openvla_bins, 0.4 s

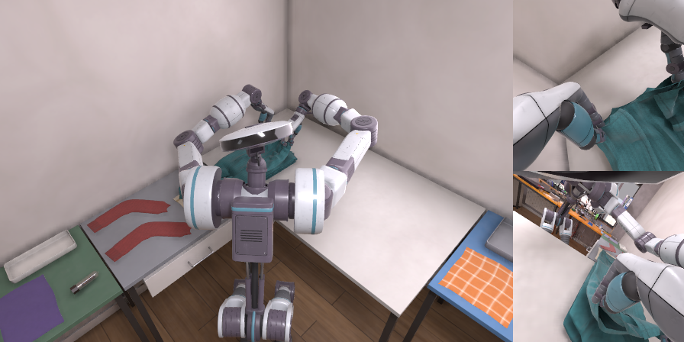R 184 -151 1913, -10 84 54, -73 30 -61, 0, tips 9 58 149, 27 53 151, 5 78 154. L 45 -249 2035, -13 83 54, -73 29 -62, 1, tips 20 -40 154, 28 -61 154, 6 -61 154. Base. Camera 1292, -5 -75 -66

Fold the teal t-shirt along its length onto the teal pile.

107 119 95 132 129 126 0 128 128 128 128 128 128 128 128 128 106 117 97 130 131 125 0 128 128 128 128 128 128 128 128 128 128 128 128
